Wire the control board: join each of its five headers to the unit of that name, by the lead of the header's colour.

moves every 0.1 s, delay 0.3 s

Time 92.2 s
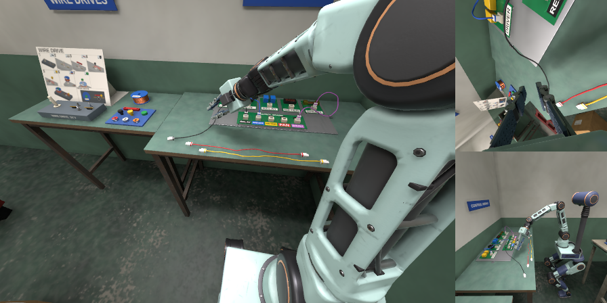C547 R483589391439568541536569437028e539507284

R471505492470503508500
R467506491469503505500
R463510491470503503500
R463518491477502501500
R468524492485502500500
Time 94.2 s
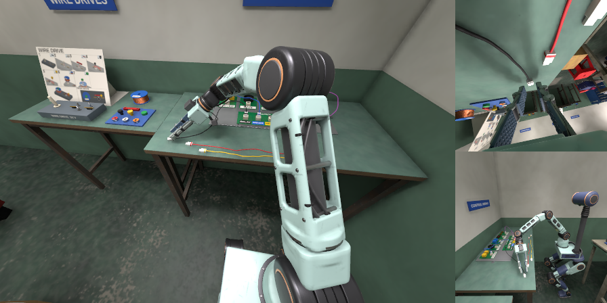C547 R442608380425565489515500401028e526527314

hold
R500500500500500500486
hold
hold
hold
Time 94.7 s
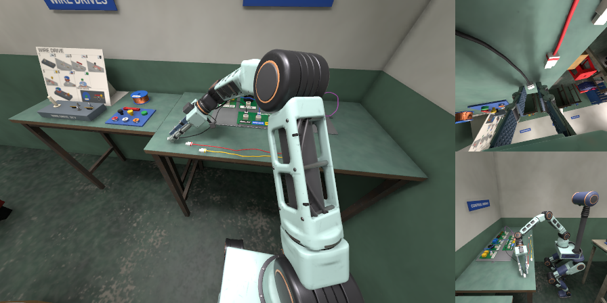C547 R441611380425565489515500401028e526528315

R500500500500500500497
R500501500
hold
R500503500
R500504500
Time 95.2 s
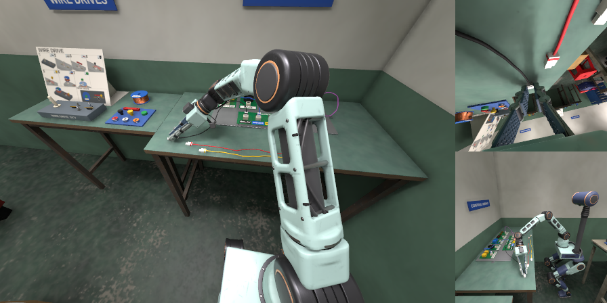C547 R441611380425565489515500401016e526528315

hold
hold
R500501500
R500500500499500500492
R500499500500500500492
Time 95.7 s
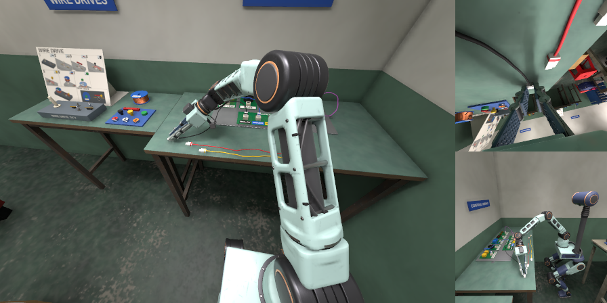C547 R441611380424564489515500401016e526528316

R500499500500500500492
hold
hold
hold
R504491500
R508479501
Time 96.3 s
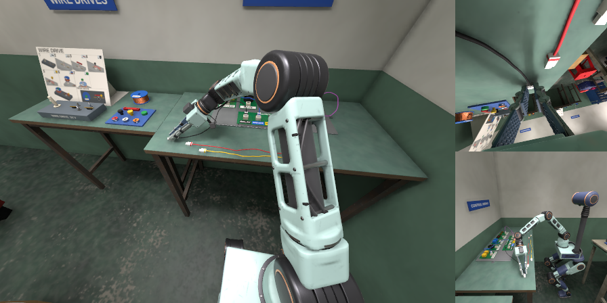C547 R441611380424564489515500401015e526528316

R515466504502500500500
R522457507504500500500
R531452511509499500500
R537451514513498500500
R541452517518498499500
